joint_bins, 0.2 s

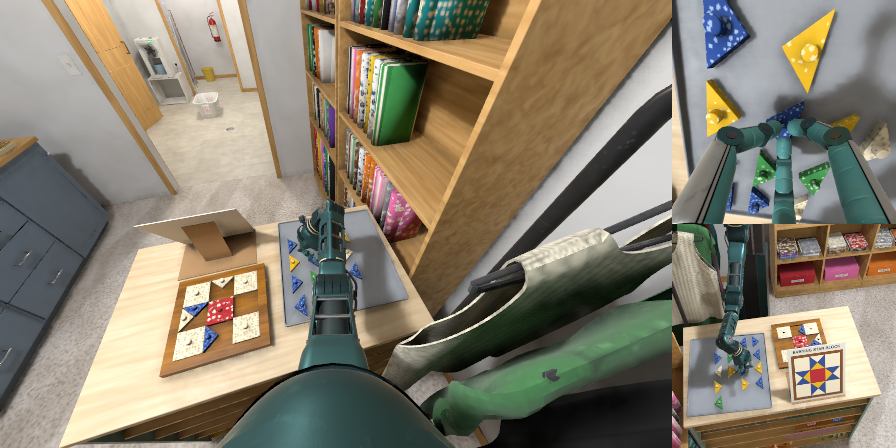R joints 0 45 54 40 -94 99, 616 73 871, 0 0 -100, -7 -100 0, 9, tips 0 -12 152, 12 7 152, -11 6 152. Torso joints 675. Base. Camera 111 -2 1571, 69 -1 -72, -2 -100 0

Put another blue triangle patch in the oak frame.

127 128 137 128 122 134 0 128 129 128 128 128 128 128 128 128 128 128 128 128
